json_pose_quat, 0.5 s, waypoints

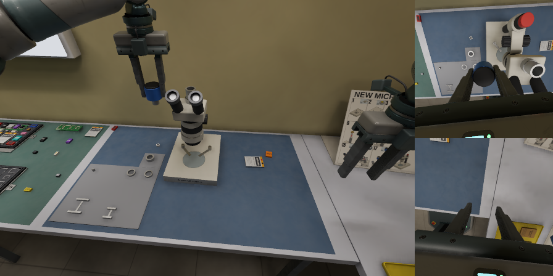R 461 -343 213, 0 0 -100, 0 -100 0, 60. L 648 220 312, 0 0 -100, 10 -100 0, 48. Base. Camera 140 7 579, 75 7 -66, 9 -100 0
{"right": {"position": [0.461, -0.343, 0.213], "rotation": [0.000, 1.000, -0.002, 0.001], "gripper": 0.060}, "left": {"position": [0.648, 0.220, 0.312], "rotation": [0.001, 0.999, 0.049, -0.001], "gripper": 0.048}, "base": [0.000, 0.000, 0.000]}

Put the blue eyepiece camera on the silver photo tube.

{"right": {"position": [0.460, -0.344, 0.213], "rotation": [-0.001, 1.000, -0.002, 0.001]}, "left": {"position": [0.651, 0.111, 0.397], "rotation": [-0.001, 1.000, -0.008, -0.003], "gripper": 0.038}}
